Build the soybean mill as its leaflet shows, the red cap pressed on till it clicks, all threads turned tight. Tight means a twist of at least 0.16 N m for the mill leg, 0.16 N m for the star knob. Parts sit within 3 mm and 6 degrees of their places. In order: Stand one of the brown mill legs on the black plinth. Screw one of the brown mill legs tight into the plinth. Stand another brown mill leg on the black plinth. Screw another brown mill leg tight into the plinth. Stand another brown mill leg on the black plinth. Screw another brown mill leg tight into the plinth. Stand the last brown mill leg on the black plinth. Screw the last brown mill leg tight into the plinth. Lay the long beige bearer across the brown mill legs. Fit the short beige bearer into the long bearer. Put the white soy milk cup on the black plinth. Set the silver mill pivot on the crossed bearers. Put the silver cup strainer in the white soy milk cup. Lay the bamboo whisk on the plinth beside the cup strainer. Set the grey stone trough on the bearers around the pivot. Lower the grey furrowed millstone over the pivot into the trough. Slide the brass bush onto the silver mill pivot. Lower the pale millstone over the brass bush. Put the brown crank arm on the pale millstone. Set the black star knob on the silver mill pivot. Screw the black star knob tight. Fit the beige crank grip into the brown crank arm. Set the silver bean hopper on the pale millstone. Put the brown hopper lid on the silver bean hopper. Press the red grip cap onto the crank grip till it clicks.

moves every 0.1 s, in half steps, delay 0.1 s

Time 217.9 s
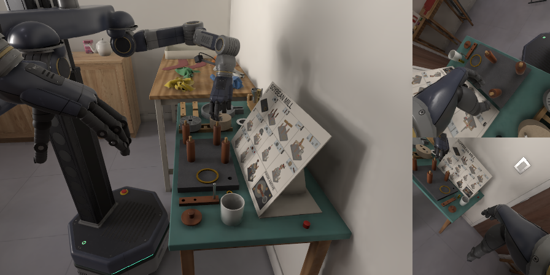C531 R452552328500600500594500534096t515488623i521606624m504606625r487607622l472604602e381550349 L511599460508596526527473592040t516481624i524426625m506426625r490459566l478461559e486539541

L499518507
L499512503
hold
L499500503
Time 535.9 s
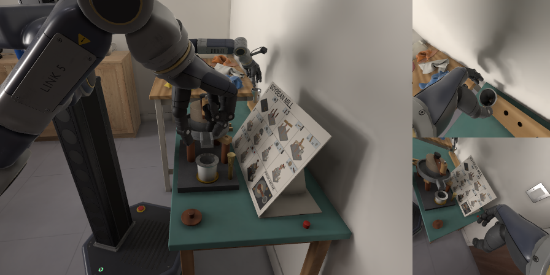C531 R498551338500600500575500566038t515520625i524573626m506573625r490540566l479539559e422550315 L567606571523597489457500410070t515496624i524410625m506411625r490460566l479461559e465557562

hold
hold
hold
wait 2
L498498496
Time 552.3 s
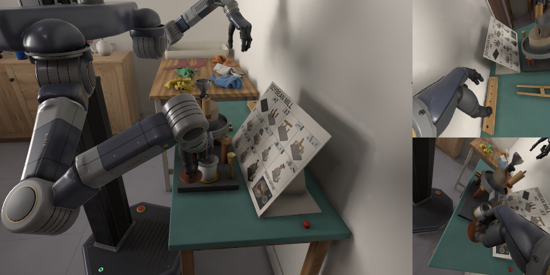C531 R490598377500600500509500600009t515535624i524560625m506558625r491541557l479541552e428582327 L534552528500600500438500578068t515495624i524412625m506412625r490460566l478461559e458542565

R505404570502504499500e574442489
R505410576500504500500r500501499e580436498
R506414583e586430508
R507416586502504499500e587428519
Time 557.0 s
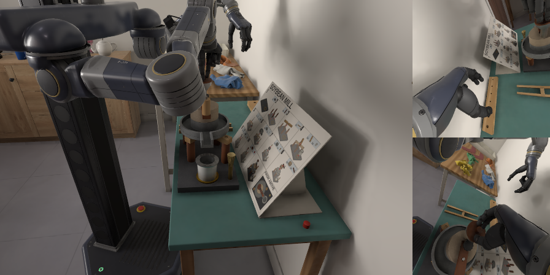C531 R497561456497600500519501598023t515528624i524567625m506565625r490542557l478541552e486536357 L534552529500600500438500578068t515495624i524412625m506412625r490460566l478461559e458542565

hold
Rr500499505
Rl500500502
Rt500505500i500496500m500496500r500499502
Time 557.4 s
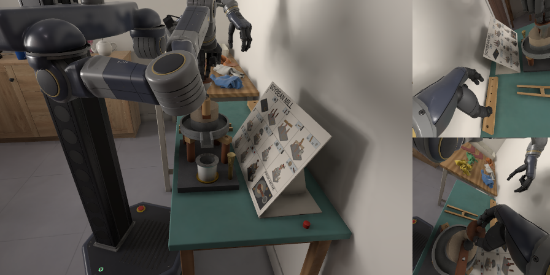C531 R497561455497600500520501598030t515524624i524569625m506569625r490541564l479540558e486536357 L534552529500600500438500578068t515495624i524412625m506412625r490460566l478461559e458542565

R497500499t500512500i500488500m500488500r500500501
hold
Rt501502500i500499500m500499500
Rt501506498i499498499m500498499r500500499l500500499
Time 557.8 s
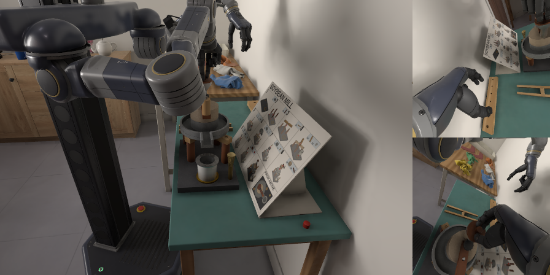C531 R497561455497600500520501598012t515533625i524561626m506560625r490540566l479540559e486536357 L534552529500600500438500578068t515495624i524412625m506412625r490460566l478461559e458542565

Rt501511496i499496498m500497498r500500497l500500497
Rt501512497i499493498m500494498l501500497
Rr500500497
R497500499r500500497l501501498
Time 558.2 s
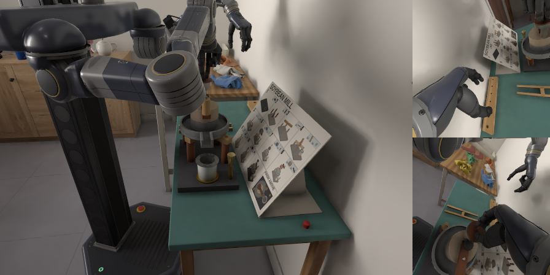C531 R497561455497600500520501598010t515535624i523561625m506560625r490540563l479540557e486536357 L534552529500600500438500578068t515495624i524412625m506412625r490460566l478461559e458542565

Rt501509497l500500498
Rr500500497l500500498
Rr500500497l500500498
hold
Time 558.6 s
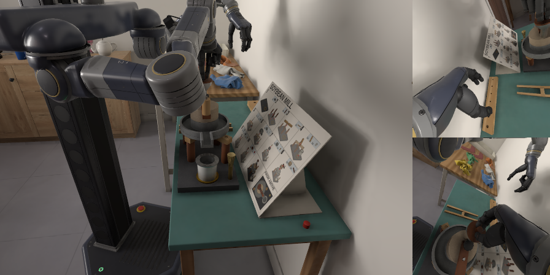C531 R497562455497600500520501598010t515535624i524560625m506560625r490540560l479540555e486536357 L534552529500600500438500578068t515495624i524412625m506412625r490460566l478461559e458542565

Rr500501497l500501498
hold
hold
R497498499r499501499l500501499
R499496498
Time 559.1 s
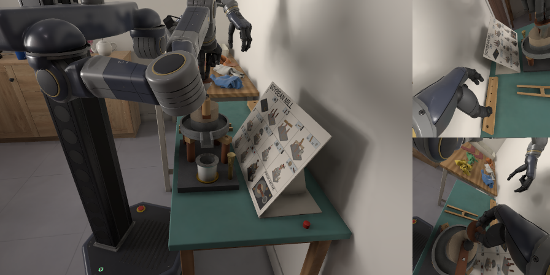C531 R497562455497600500520501598010t515535624i524560625m506560625r491541557l479541552e486536357 L534552529500600500438500578068t515495624i524412625m506412625r490460566l478461559e458542565

R498496496
R498498495498500501500r500502499l500500499
hold
R497500499
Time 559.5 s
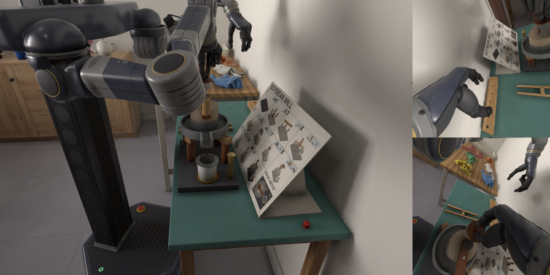C531 R498561455496600499520502598010t515535624i524560625m506560625r490542556l478542551e486536357 L534552529500600500438500578068t515495624i524412625m506412625r490460566l478461559e458542565

hold
R497500499
hold
hold
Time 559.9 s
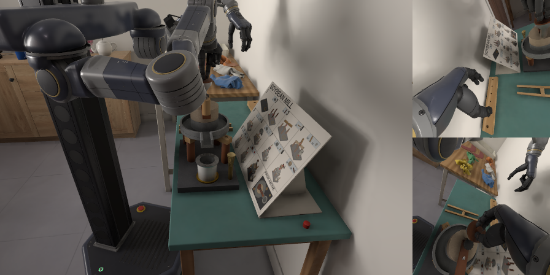C531 R498561455496600499520502598010t515535624i524560625m506560625r490543556l478542551e486536357 L534552529500600500438500578068t515495624i524412625m506412625r490460566l478461559e458542565

Rt501505499i500497499m500498499
R497500499500498500500t500501500i500499500m500499500
R497500499500500500500t500498500i500502500m500502500
R497498499t500498500i500503500m500503500
Rt500496500i500504500m500504500
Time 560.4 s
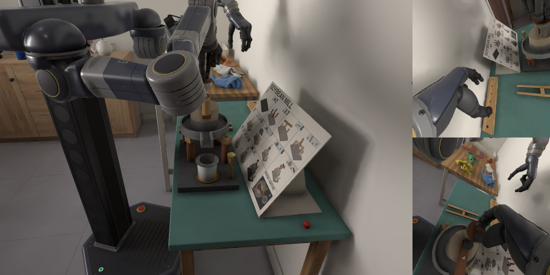C531 R498561455496600499520502598012t515534624i524561625m506560625r490543556l478542551e486536358 L534552529500600500438500578068t515495624i524412625m506412625r490460566l478461559e458542565

Rt500492500i500508500m500508500r500499502l500499501
Rt500492500i500506500r500496504l501498505
R497498497r500499505l500499504
Rt500497500r500499503l501498504
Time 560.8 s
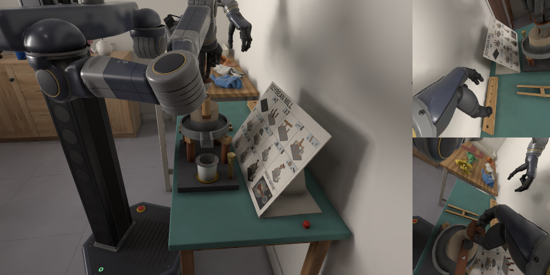C531 R498561455496600499520502598026t515527624i524568625m506568625r490542557l478541552e486536358 L534552529500600500438500578068t515495624i524412625m506412625r490460566l478461559e458542565

Rr500501505l501499505
Rl501499504
hold
R497496499t500499500i500501500m500501500r500500502l500500501
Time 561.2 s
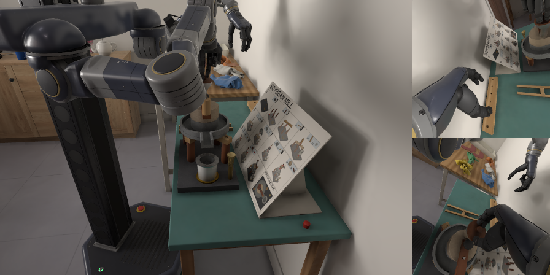C531 R497561455496600499520502598030t515524624i524569625m506570625r490541563l479539558e486536357 L534552529500600500438500578068t515495624i524412625m506412625r490460566l478461559e458542565

R497478499l500500501
R498456496r500499501
R507436486500506500500r500499501e496464500
R520422471500512500500e489458490
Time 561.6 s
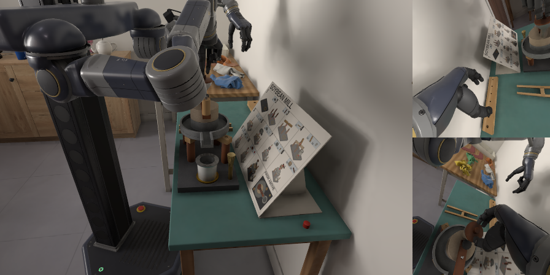C531 R498556455496600499520502598031t515524624i524570625m506570625r490541565l479539560e486534358 L534552529500600500438500578068t515495624i524412625m506412625r490460566l478461559e458542565

R538424446502520499500e481464476
R552434425499526498500e474470466
R562448412499530498500e472478462
R565460410500532500500e470482461
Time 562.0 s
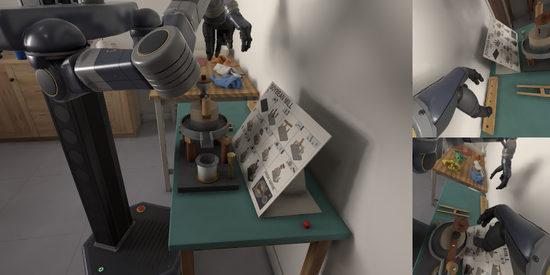C531 R506541444497600500534501594032t515524624i524570625m506570625r490540566l479539560e482526353 L534552529500600500438500578068t515495624i524412625m506412625r490460566l478461559e458542565

R569468409500534500500e471484465
R568474407499534498500e474486470
R568474407498534496500e476486476
R568474407499536498500e479484483
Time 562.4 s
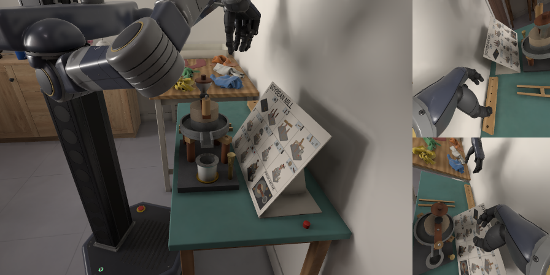C531 R522533424497600501557501582032t515524624i524570625m506570625r490540566l479539560e475522345 L534552529500600500438500578068t515495624i524412625m506412625r490460566l478461559e458542565

R568474407499536498500e484482489
R568474407499534498500e492484497
R568472407499534498500e502496505
R568474407497534499500
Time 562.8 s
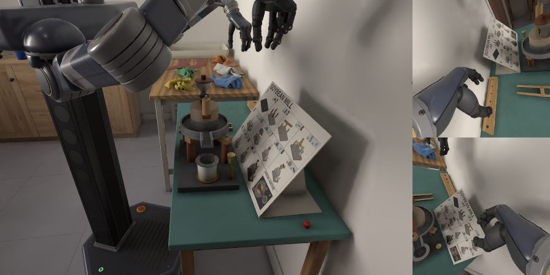C531 R538527404498600501577500564032t515524624i524570625m506570625r490540566l479539560e472519342 L534552529500600500438500578068t515495624i524412625m506412625r490460566l478461559e458542565

R569482409497534499500e516494521
R567494409498534496500e516502517
R562530416498532496500
R552564429499526498500
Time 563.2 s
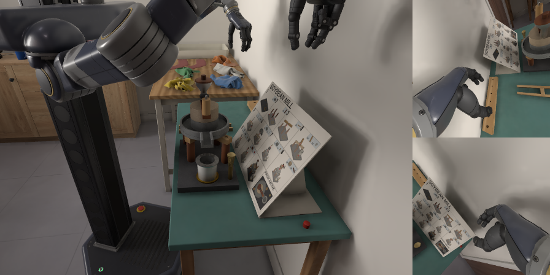C531 R554524383499600501591501542032t515524624i524570625m506570625r490540566l479539560e474518345 L534552529500600500438500578068t515495624i524412625m506412625r490460566l478461559e458542565

R540590443499520498500
R530604459497516499500
R521612469497512499500e488562473
R514614477499508498500e486562473
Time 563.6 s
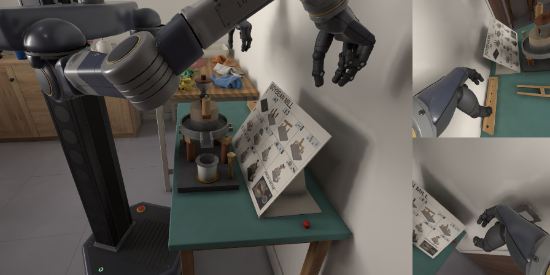C531 R563539371499600501596500527032t515524624i524570625m506570625r490540566l479539560e474529342 L534552529500600500438500578068t515495624i524412625m506412625r490460566l478461559e458542565

R510616483501508497500e491568480
R509618485500506500500e491568489
R507618486500504500500e490566491
R506616489e489566496
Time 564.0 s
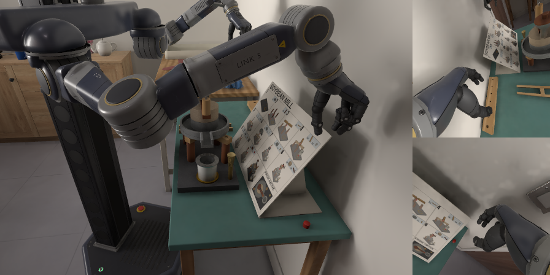C531 R567565366500600500598500521032t515524624i524570625m506570625r490540566l479539560e472543337 L534552529500600500438500578068t515495624i524412625m506412625r490460566l478461559e458542565

R503616492499504498500e488564499
R501618493e487560501
R499618494e490558507
R500616496500502500500e492556512
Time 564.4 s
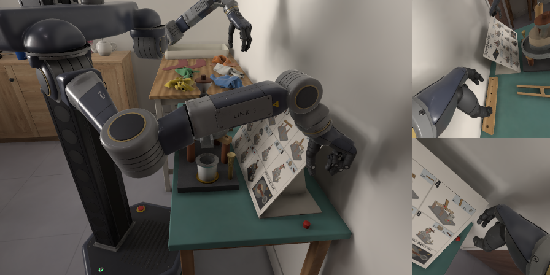C531 R568595364500600500598500518032t515524624i524570625m506570625r490540566l479539560e469557336 L534552529500600500438500578068t515495624i524412625m506412625r490460566l478461559e458542565

R499604498e496550515
R499588498e496542515 L497498499
R499568498
R497552499
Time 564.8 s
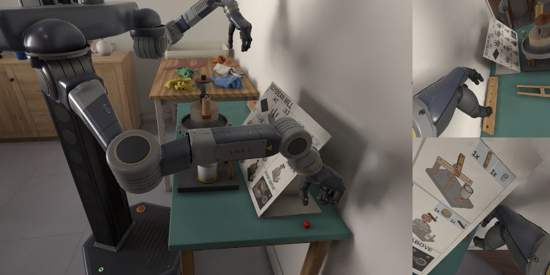C531 R569618364500600500598500517032t515524624i524570625m506570625r490540566l479539560e468568339 L534552529500600500438500578068t515495624i524412625m506412625r490460566l478461559e458542565

R497536499
R497524499
R497512499
R497504499
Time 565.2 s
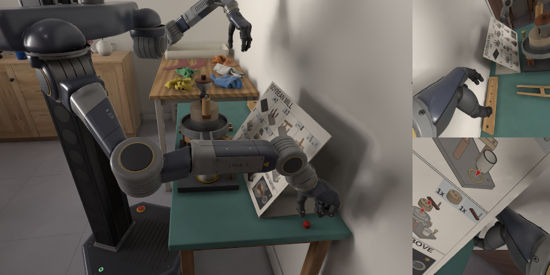C531 R569627364500600500598500517032t515524624i524570625m506570625r490540566l479539560e467572341 L534552529500600500438500578068t515495624i524412625m506412625r490460566l478461559e458542565

R497500499
hold
hold
R497508499
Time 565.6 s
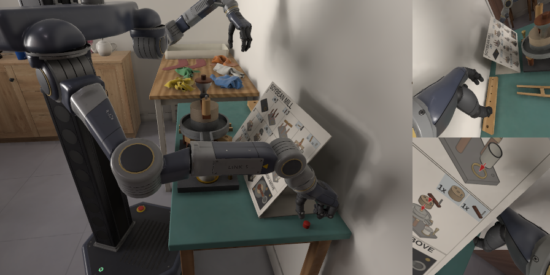C531 R569628364500600500598500517032t515524624i524570625m506570625r490540566l479539560e467572341 L534552529500600500438500578068t515495624i524412625m506412625r490460566l478461559e458542565

R497520499
R497528499
R497530499
R499526498
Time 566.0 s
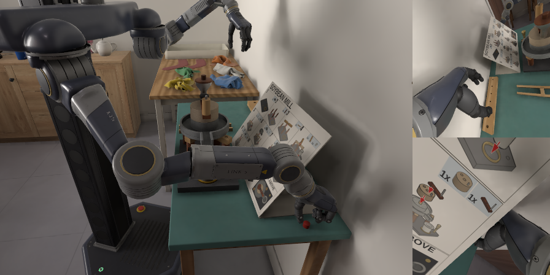C531 R569633364500600500598500517032t515524624i524570625m506570625r490540566l479539560e467574342 L534552529500600500438500578068t515495624i524412625m506412625r490460566l478461559e458542565

R497518499
R497510499
R497504499
hold
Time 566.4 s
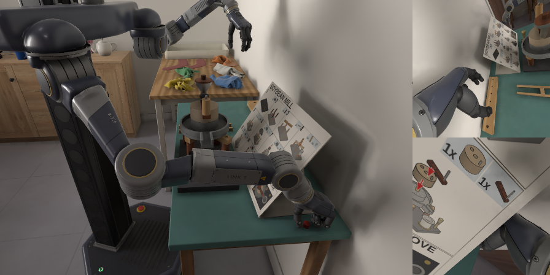C531 R569637363500600500598500517032t515524624i524570625m506570625r490540566l479539560e467576344 L534552529500600500438500578068t515495624i524412625m506412625r490460566l478461559e458542565

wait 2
Rt500508500i500492500m500492500
Rt500511500i500489500m500488500
Rt500511500i500488500m500488500
Rt500501500i500499500m500499500
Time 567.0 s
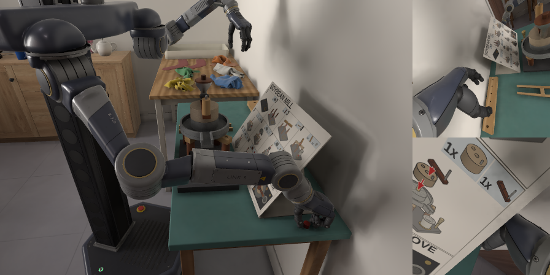C531 R569637363500600500598500517020t515529624i524564625m506564625r490540566l479539560e467576344 L534552529500600500438500578068t515495624i524412625m506412625r490460566l478461559e458542565

Rt501506498i499497499m500498499r500500499l500500499
Rt502513495i498495497m500496497r500500497l501500497
Rt502516495i498492498m500493497
Ri499492497r500500497
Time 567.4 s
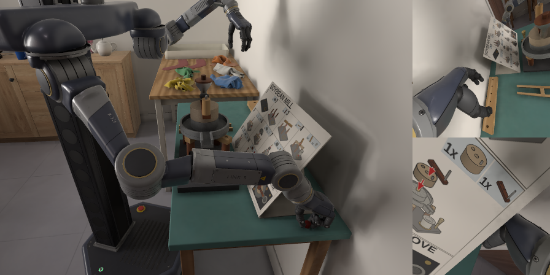C531 R569637363500600500598500517011t515534623i524561625m506560625r490540565l479539559e467576344 L534552529500600500438500578068t515495624i524412625m506412625r490460566l478461559e458542565

R497488499m500493497r500500497l501500497
R497468499i499491497e502482490
R497442499t501513496i498492498r500500497e502472484
R497420499m499494498r500500497l500500498e503466481
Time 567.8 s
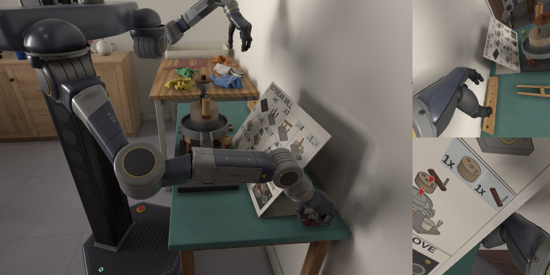C531 R569634363500600500598500517010t515535623i524560625m507559624r490540561l480539555e467575343 L534552529500600500438500578068t515495624i524412625m506412625r490460566l478461559e458542565

R498402501e505456481
R496388502500498500500
R495382502i499492497r499501498l500501499
R493380503502496499500
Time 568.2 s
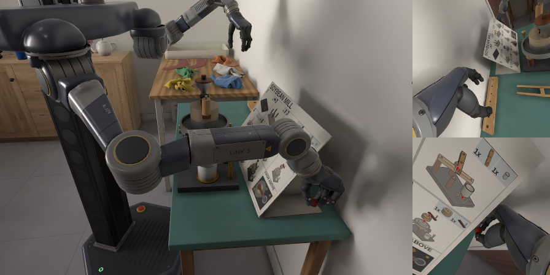C531 R569613364500600499598500518010t515535624i523560625m506559625r491540558l479539553e467566338 L534552529500600500438500578068t515495624i524412625m506412625r490460566l478461559e458542565

R491380504e511442491
R491380504501496502500r500501499l500501499e514436496
R488382507501494502500e513438501
R487382510500492500500e512438503
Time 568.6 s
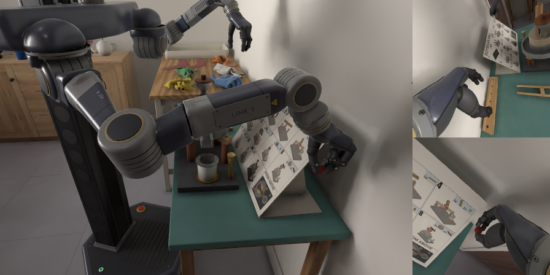C531 R567587365500600500598500520009t515535624i524560625m506559625r490541557l479540552e469553336 L534552529500600500438500578068t515495624i524412625m506412625r490460566l478461559e458542565

R485382511500492500500r500502499l500501499e514436507
R482382514500490500500e512436512
R476384519500486500500e511440515
R470386522500484500500e506440515
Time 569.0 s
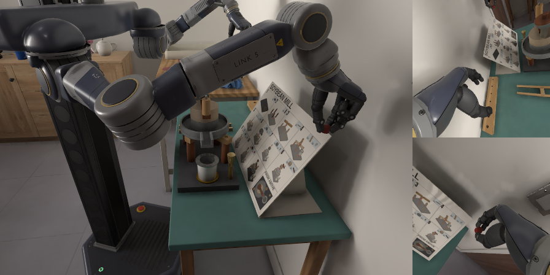C531 R565561367500600500596500527009t515535624i524560625m506559625r490543556l478541551e471539337 L534552529500600500438500578068t515495624i524412625m506412625r490460566l478461559e458542565

R461392530500478500500
R447406543500470500500
R433434556502460499500
R420470566502452499500e492502491
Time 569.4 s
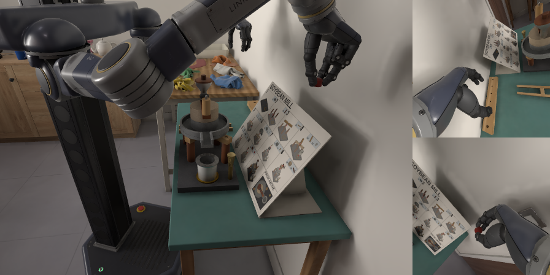C531 R556537375501600500590499543009t515535624i524560625m506559625r490543556l478542551e472528339 L534552529500600500438500578068t515495624i524412625m506412625r490460566l478461559e458542565

R413498571500448500500
R409512572501446502500
R408520575503444501500
R409522577503444501500e507534501
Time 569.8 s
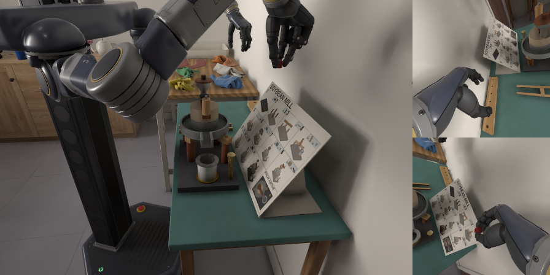C531 R538534390501600500567499574009t515535624i524560625m506559625r490543556l478542551e471531337 L534552529500600500438500578068t515495624i524412625m506412625r490460566l478461559e458542565

R409522577503444501500e509528505
R408522575503446501500
R410530574503446501500
R414544573503448501500
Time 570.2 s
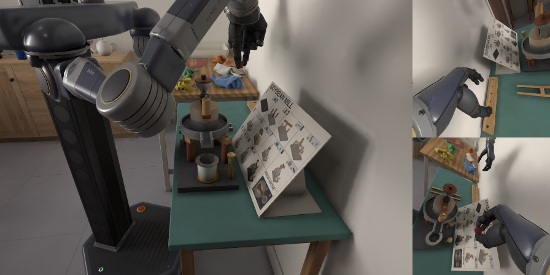C531 R518539407501600502531498595009t515535624i524560625m506559625r490543556l478542551e473538338 L534552529500600500438500578068t515495624i524412625m506412625r490460566l478461559e458542565

R425554563501456502500
R444562546501466502500e507546512
R461562530503478501500
R478556514503488501500
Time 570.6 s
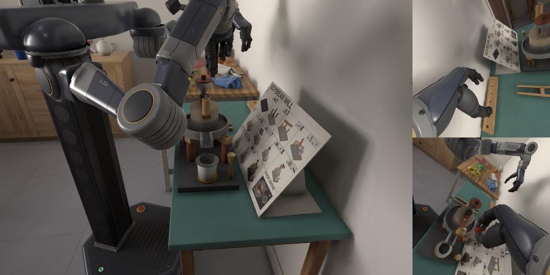C531 R503550421500600502498498600009t515535624i524560625m506559625r490543556l478542551e476548343 L534552529500600500438500578068t515495624i524412625m506412625r490460566l478461559e458542565

R489544505
R494530501500498500500
R497518499
R497508499
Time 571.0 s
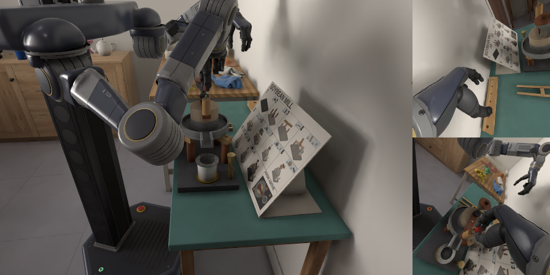C531 R500560423500600503492497600009t515535624i524560625m506559625r490543556l478542551e475555343 L534552529500600500438500578068t515495624i524412625m506412625r490460566l478461559e458542565

R497502499
hold
R497500499
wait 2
R496506495500500496500
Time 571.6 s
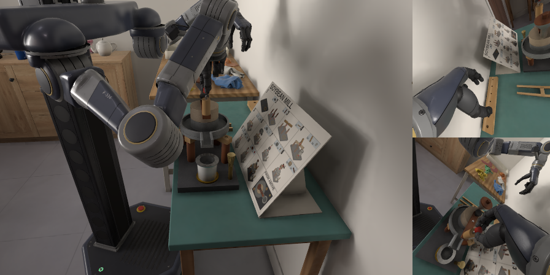C531 R500561424500600503492497600009t515535624i524560625m506559625r490543556l478542551e475556343 L534552529500600500438500578068t515495624i524412625m506412625r490460566l478461559e458542565

R495512493500500491500
R496512495
R496510500
R497508499
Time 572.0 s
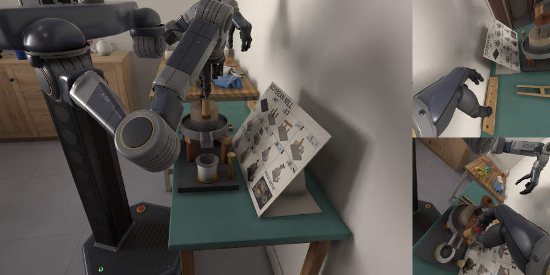C531 R500564423504600503492497600009t515535624i524560625m506559625r490543556l478542551e474558341 L534552529500600500438500578068t515495624i524412625m506412625r490460566l478461559e458542565

R497506499499500498500
R497504499
hold
hold
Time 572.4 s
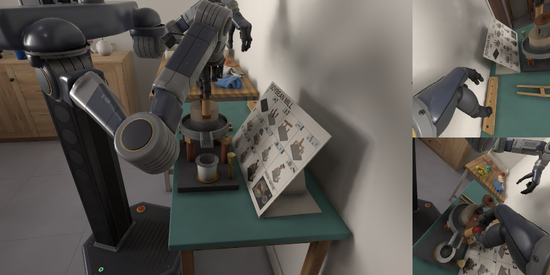C531 R500565423504600503492498600009t515535624i524560625m506559625r490543556l478542551e473559341 L534552529500600500438500578068t515495624i524412625m506412625r490460566l478461559e458542565

hold
R497502499t502521492i498489496m500492496
R498504501t502523490i498487495m500490495
R496506502t502525490i497486495m500489495
R496506500t503524490
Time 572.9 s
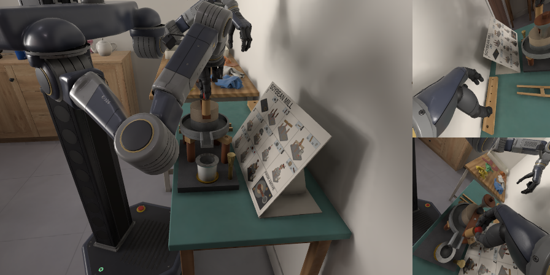C531 R500566423504600503492498600008t514536623i524559625m506559624r490543556l478542551e473559341 L534552529500600500438500578068t515495624i524412625m506412625r490460566l478461559e458542565

R497506497m499488495
R499506498e498500496
R499508498e498498496
R497508499
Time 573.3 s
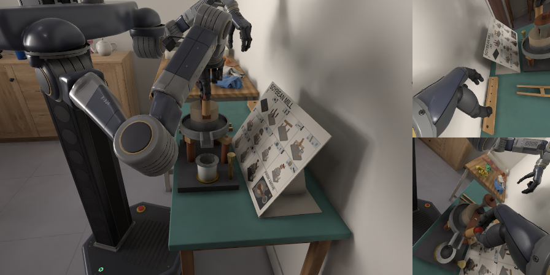C531 R500567423504600503492497600008t513535623i523558625m505558624r490543556l478542551e473560341 L534552529500600500438500578068t515495624i524412625m506412625r490460566l478461559e458542565

R498508501
R498508501t505525489m501490495
hold
hold
